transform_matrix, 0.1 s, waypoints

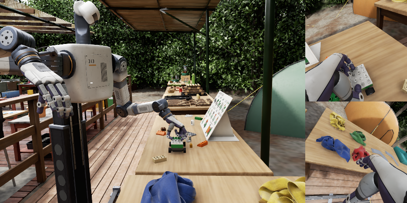R 359 -450 356, 0 0 -100, 100 0 0, 96, tips 15 -12 123, 21 106 124, 4 106 125, -13 107 122, -28 104 102. L 426 254 61, 8 -35 -93, -93 -35 6, 26, tips 14 -18 108, 16 -74 109, 6 -44 74, -10 -40 66, -21 -39 59. Base. Camera 905 -874 468, -48 87 -15, 88 48 -4
right matrix: 0.000 1.000 0.000 0.359 1.000 0.000 0.000 -0.450 0.000 0.000 -1.000 0.356; gripper: 0.096; thumb: 0.015 -0.012 0.123; index: 0.021 0.106 0.124; middle: 0.004 0.106 0.125; ring: -0.013 0.107 0.122; little: -0.028 0.104 0.102
left matrix: 0.350 -0.934 0.076 0.426 -0.866 -0.354 -0.353 0.254 0.356 0.058 -0.933 0.061; gripper: 0.026; thumb: 0.014 -0.018 0.108; index: 0.016 -0.074 0.109; middle: 0.006 -0.044 0.074; ring: -0.010 -0.040 0.066; little: -0.021 -0.039 0.059
base: 0.000 0.000 0.000

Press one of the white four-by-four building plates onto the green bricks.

left matrix: 0.357 -0.932 0.062 0.425 -0.864 -0.355 -0.357 0.254 0.355 0.074 -0.932 0.080; gripper: 0.031; thumb: 0.016 -0.018 0.107; index: 0.013 -0.083 0.112; middle: 0.006 -0.044 0.073; ring: -0.010 -0.040 0.065; little: -0.021 -0.039 0.060
